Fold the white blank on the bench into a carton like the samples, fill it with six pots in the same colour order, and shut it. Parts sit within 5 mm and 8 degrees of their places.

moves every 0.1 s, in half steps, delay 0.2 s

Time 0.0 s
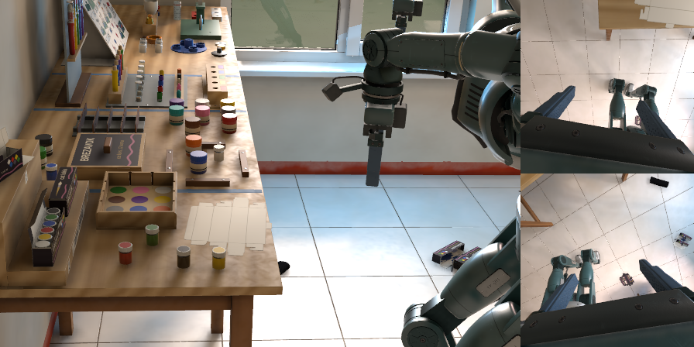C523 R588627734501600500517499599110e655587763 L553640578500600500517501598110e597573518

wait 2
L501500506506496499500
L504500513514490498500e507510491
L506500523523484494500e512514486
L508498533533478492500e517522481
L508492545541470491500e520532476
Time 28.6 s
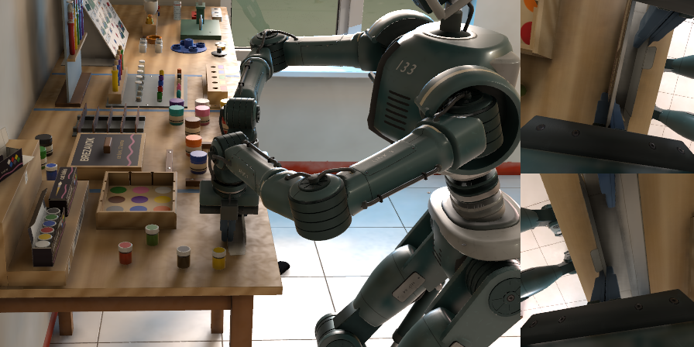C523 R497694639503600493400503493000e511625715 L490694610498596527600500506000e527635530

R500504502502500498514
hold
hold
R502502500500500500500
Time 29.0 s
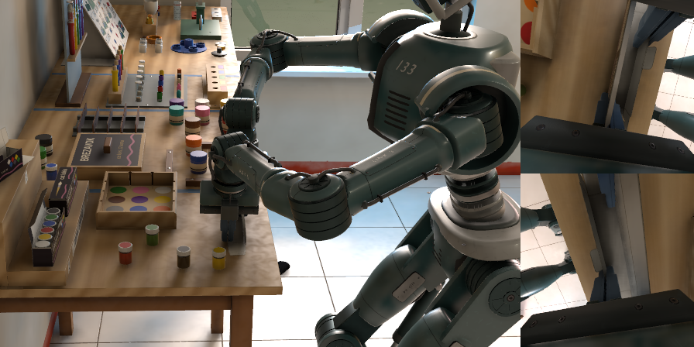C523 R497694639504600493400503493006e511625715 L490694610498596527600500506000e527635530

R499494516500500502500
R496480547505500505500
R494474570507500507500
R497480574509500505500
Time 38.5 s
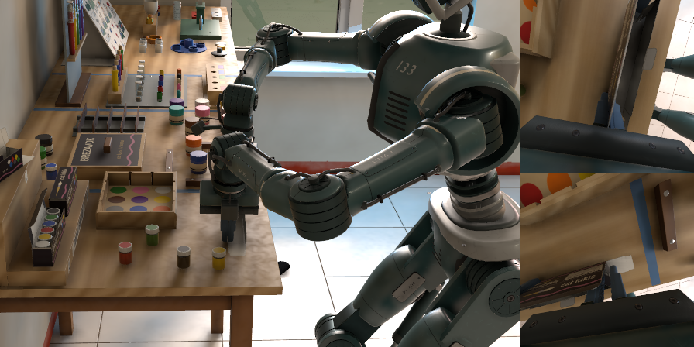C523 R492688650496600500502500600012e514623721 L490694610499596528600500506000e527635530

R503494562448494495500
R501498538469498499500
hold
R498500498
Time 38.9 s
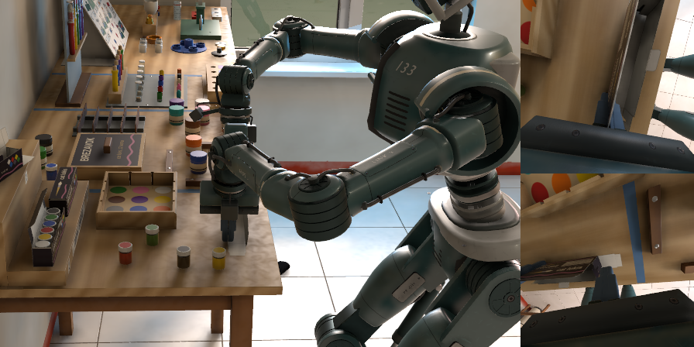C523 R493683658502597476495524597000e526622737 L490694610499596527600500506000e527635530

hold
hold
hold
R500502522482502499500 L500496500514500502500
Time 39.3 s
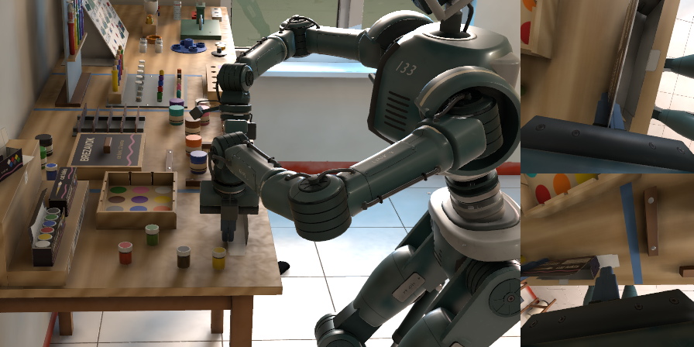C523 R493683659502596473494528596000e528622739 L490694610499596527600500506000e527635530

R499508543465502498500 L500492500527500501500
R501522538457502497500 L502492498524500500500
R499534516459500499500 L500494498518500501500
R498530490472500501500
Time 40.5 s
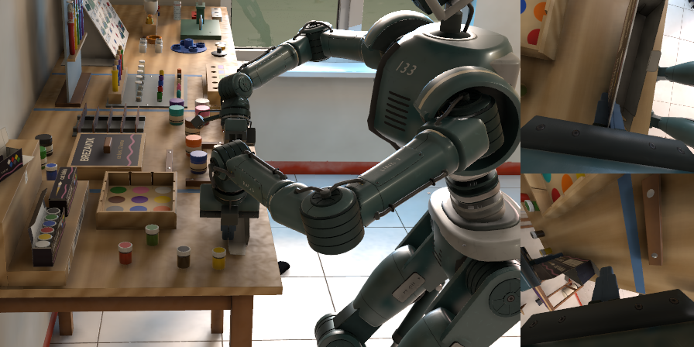C523 R493686661503581442496558581000e540627748 L490693609498592539600500506000e531637526

R502500486492500501510 L500504500488500500500
R501496484
R501492482
R500490478e484494491
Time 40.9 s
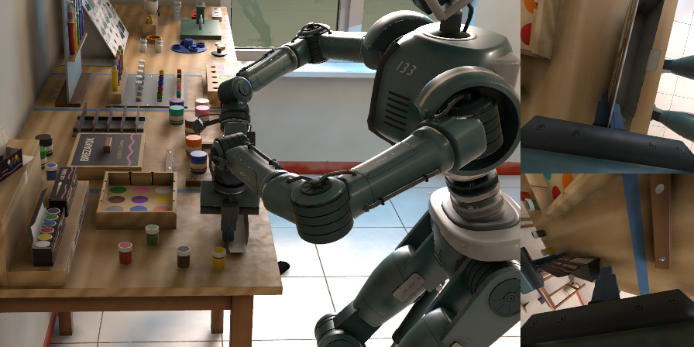C523 R493688658503579439496561579002e540628747 L490694610498596528600500506000e528636530

R502490475
R502494475500500502500
R502498477499500506500
R500504486499500508500
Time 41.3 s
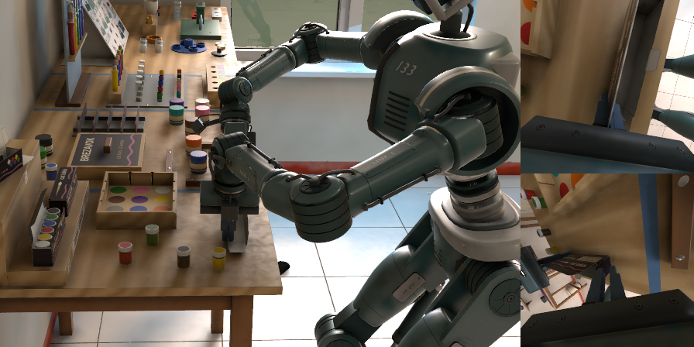C523 R493686654503579439496561579010e537628746 L490694610498596528600500506000e527636530

R501508492501500506500
R501510494507500505500
R501512494517500505503
R503514493537502504500 L500500500500500500500
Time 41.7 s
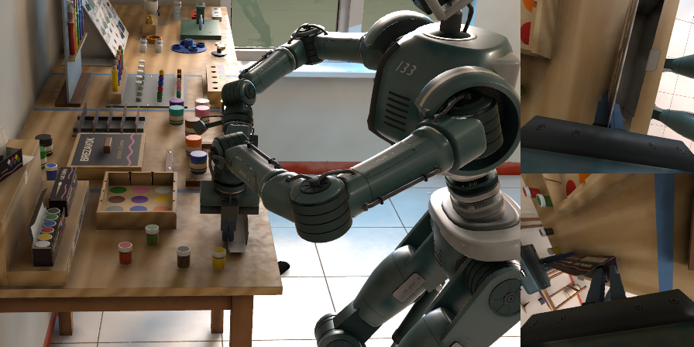C523 R494686651499579439493561579010e536628745 L490694610498596528600500506000e527636530

R503512495553504503496
R499508496562504504500
R498508500562506506490
R498506502554504505500
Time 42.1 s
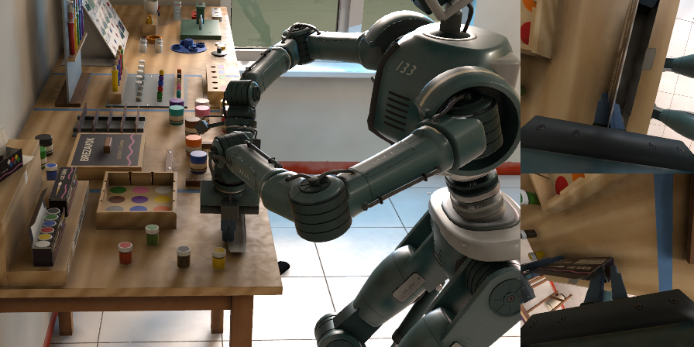C523 R494688649496591459492541591010e528626739 L490694609498596527600500506000e527635530

R499506504541504503500e455484441
R500506502523502502500
R500506502
hold
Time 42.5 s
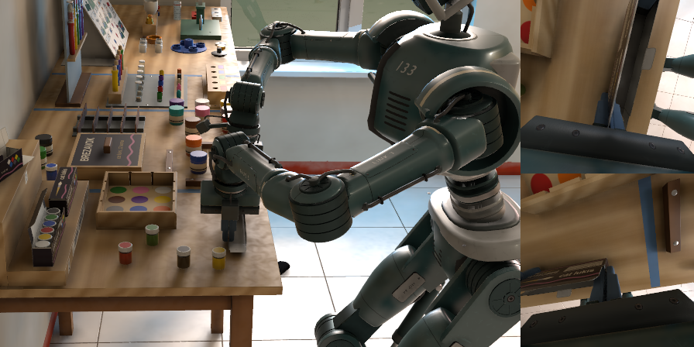C523 R494688650492600496495503600002e515623724 L490693609498596527600500506000e527635530

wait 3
L500502502
hold
hold
R500506502498500498510 L500502502
hold
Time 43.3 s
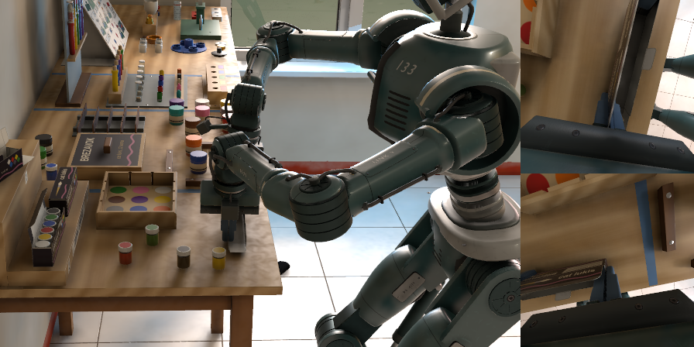C523 R494688650491600500495499600002e514622722 L490693609498596527600500506000e527635530

hold
hold
R500488500495498497500
R499466504488498492500
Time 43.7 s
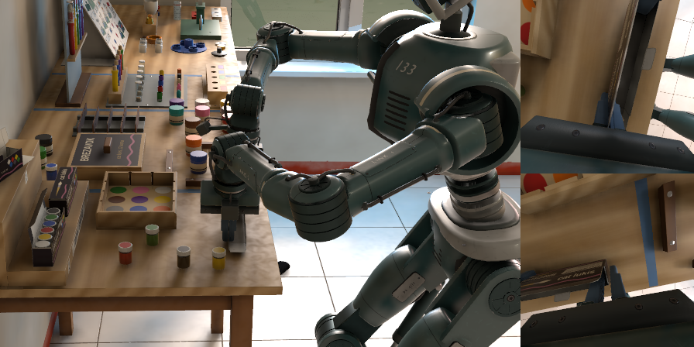C523 R494689650491600500495500600012e515622722 L490694610498596528600500506000e527635530

R498460511484476491504
R495476517487434498500
R492490522489402506506e524490534
R492494524487392508500e524490530
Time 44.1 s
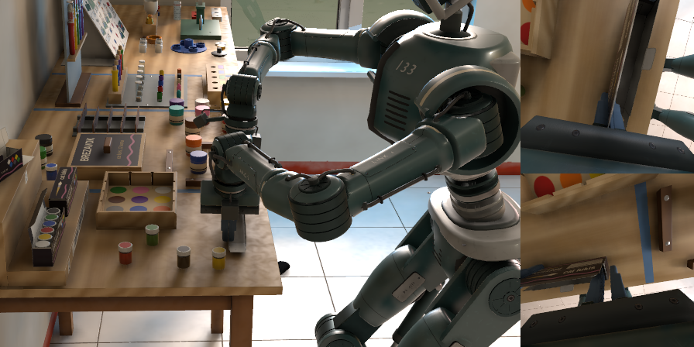C523 R494684651496600493489507599014e517621726 L490694610498596528600500506000e527635530

R489496518490390512504
R489500506493392515500
R487502498493392519504
R485500496494394521500
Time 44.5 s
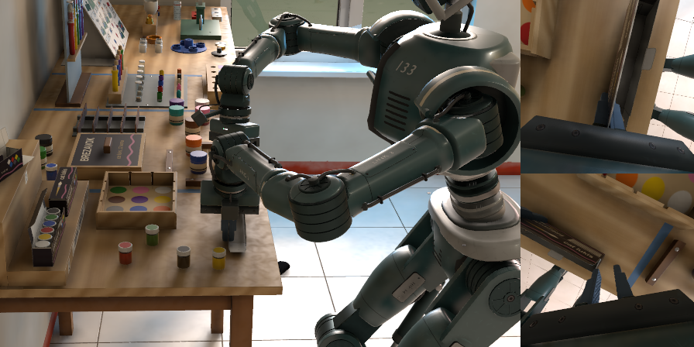C523 R492682655500599483425512566024e522619733 L490694610498596528600500506000e527635530

R488504478495416519496e487500484
R496512442498456511500
R503522426500488502485
R505534436
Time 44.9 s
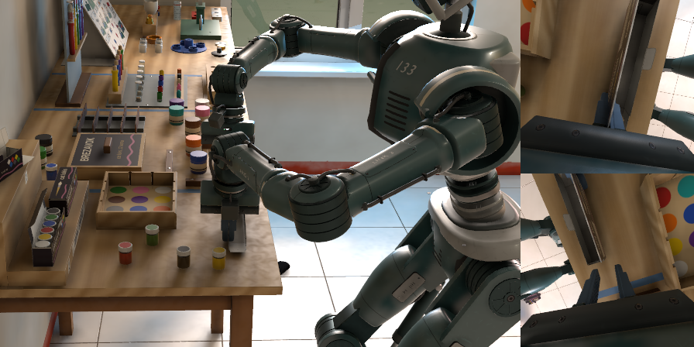C523 R489683654501598479400501500027e521620732 L490694610498596528600500506000e527635530

R502532463
R501518484
R499504496500500500488
hold
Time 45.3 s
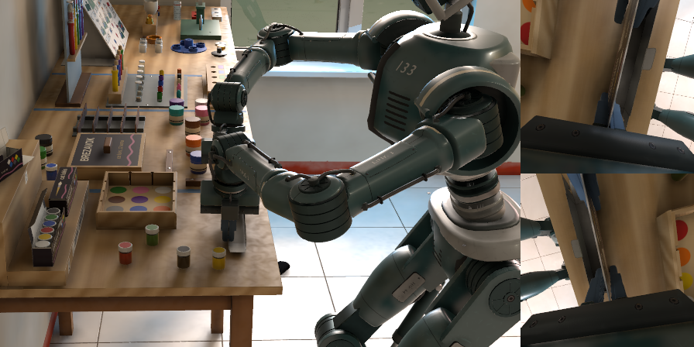C523 R490688641502598479400500494012e515624722 L490694610498596528600500506000e527635530

hold
hold
L500502500500500500516
hold
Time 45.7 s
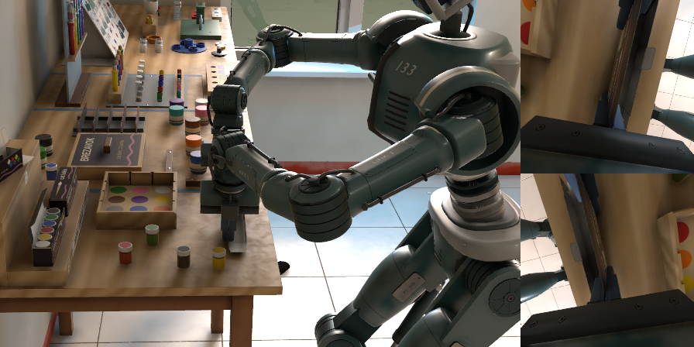C523 R489689641501598479400500495000e514624722 L490694610498596528600500506000e527635530

hold
hold
L500490502494500501500
L500474502486500500500
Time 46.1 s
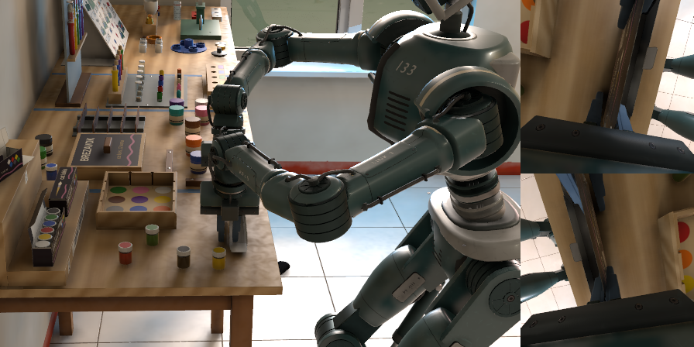C523 R490689641501598479400500494000e514624722 L490694610499596528600500506016e527636530

L500460502478500500500
L500456500476500500500
L502464486473500499500
L501476461471500499500e489464508
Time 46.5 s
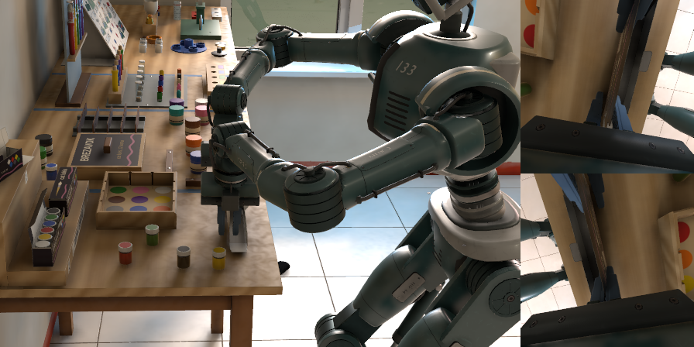C523 R490689641502598479400500494000e514624722 L490689610499598519600500506016e524632533

L515488457478500500500e499472492
L540496475
L545500504
L525502528
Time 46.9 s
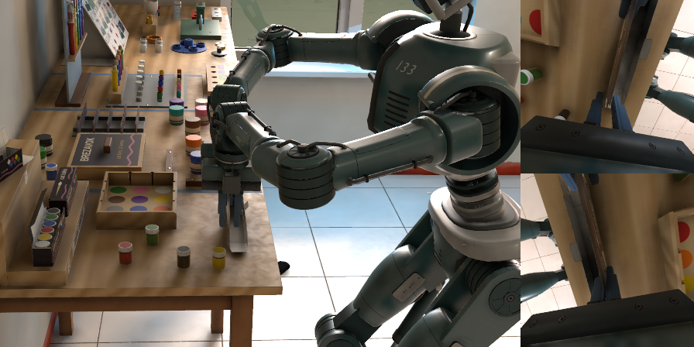C523 R490689641502598479400500494000e514624722 L491683604499600501600500506016e522625536

L502500534
L489500520
L487500504
L492500499
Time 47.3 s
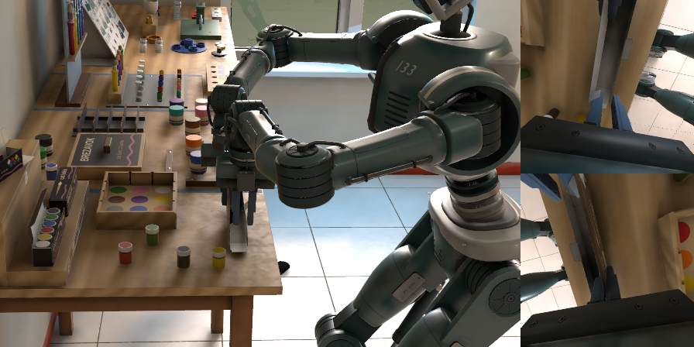C523 R490689641502598479400500494000e514624722 L497683608500600500600500506016e521625538

L500500490504500499500
L514500475510500500500
L521504468518500501500
L518508477522500500500
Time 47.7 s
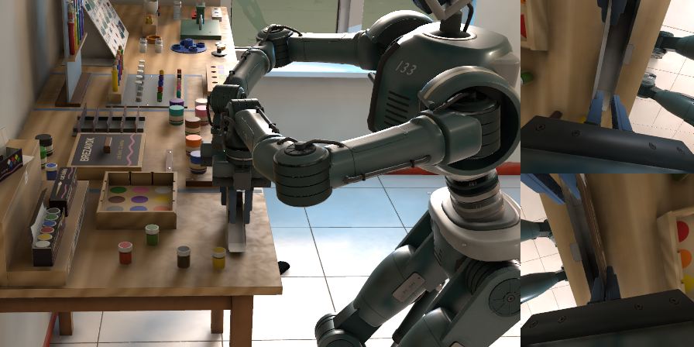C523 R489689641502598479400500495000e514624722 L496683608500600501600500506016e521626538

L510524488524500500497
L506546497529500501500
L502552500522500500500
L500540500512500500500
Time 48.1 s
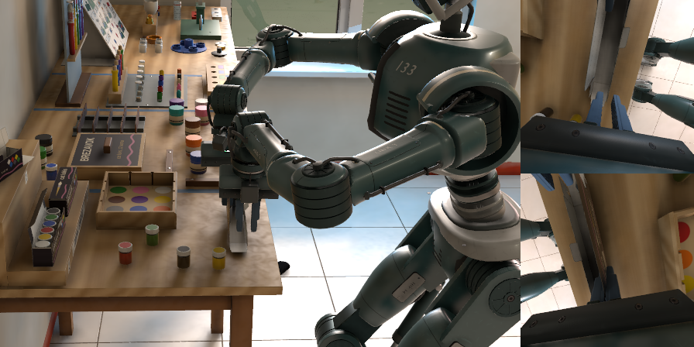C523 R490689641502598479400500494000e514624722 L499686603499599516600500506015e528629526

L498522502
hold
hold
L496486503481542507500e470470527
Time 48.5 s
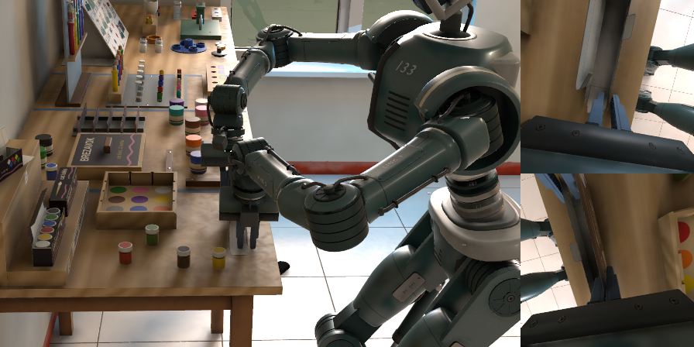C523 R490689641502598479400500494000e514624722 L499694603498597526600500506013e533635522

L493470507464584514500
L490468510462608513500
R500500502 L491482508469612507496
L491492508481616505500
